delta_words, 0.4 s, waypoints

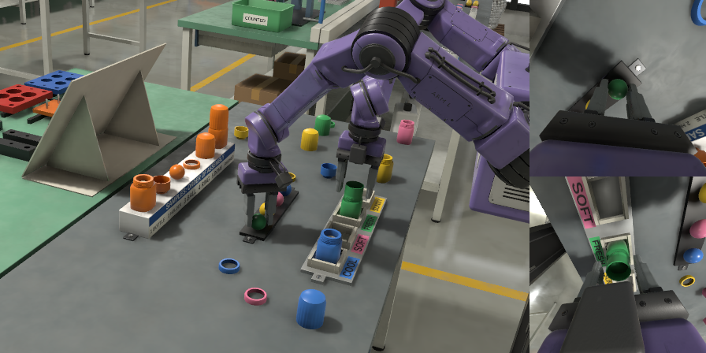R 253 598 1252, 0 100 0, -94 0 33, 56. L 44 651 1177, 0 100 0, -96 0 -28, 35. Base. Camera 682, 4 42 90, 100 -9 0

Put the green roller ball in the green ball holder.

R up 15 tipaway 0 open 1 L up 11 away 1 tipaway 0 close 6 B500500500
